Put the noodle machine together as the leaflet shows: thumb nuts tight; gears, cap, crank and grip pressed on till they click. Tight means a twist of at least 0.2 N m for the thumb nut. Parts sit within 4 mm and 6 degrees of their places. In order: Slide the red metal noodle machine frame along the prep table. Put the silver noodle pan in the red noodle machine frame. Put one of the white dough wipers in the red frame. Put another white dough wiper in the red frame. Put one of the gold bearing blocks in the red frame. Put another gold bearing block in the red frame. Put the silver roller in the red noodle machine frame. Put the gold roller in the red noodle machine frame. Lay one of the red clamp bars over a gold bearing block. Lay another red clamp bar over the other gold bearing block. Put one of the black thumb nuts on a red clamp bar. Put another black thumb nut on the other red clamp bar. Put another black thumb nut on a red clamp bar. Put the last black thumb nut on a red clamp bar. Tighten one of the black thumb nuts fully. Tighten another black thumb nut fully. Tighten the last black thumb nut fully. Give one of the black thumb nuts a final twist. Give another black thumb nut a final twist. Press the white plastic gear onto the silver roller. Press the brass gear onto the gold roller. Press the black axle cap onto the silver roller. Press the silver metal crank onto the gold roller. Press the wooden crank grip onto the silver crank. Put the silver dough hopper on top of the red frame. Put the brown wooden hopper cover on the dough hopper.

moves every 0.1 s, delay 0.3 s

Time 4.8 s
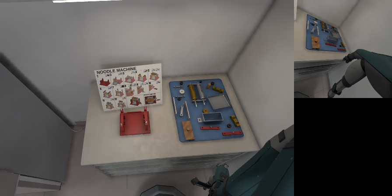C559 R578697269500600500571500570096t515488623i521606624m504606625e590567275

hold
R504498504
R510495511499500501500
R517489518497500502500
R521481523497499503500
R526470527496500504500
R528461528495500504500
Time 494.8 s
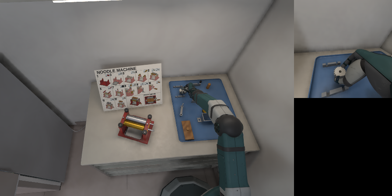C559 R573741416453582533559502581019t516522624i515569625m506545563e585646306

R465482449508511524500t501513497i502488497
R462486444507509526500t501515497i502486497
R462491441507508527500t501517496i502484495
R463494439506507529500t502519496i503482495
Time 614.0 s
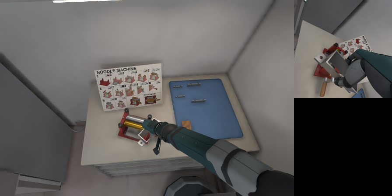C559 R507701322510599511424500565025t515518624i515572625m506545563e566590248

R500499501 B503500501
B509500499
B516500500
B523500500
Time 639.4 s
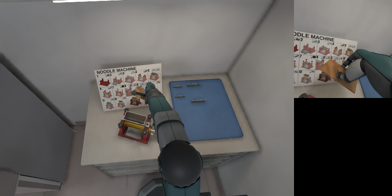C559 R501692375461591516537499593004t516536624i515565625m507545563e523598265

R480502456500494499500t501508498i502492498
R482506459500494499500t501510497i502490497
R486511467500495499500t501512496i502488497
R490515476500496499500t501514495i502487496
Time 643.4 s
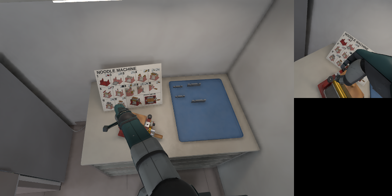C559 R468690338482598499481497598015t515526624i515568625m507543574e516589246

hold
hold
hold
hold
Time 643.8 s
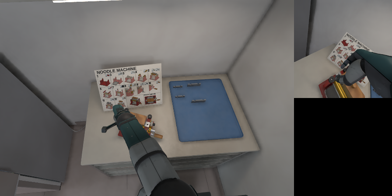C559 R467690338482598499480497598015t515526624i515568625m507543574e516589246

hold
hold
hold
hold
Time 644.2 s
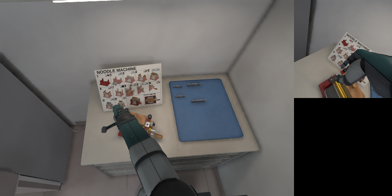C559 R467690338481598499480497598015t515526624i515568625m507543574e516589246

hold
hold
hold
hold
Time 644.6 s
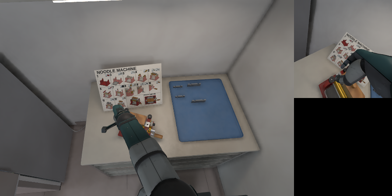C559 R467691338481598499480497598015t515526624i515568625m507543574e516589246

done
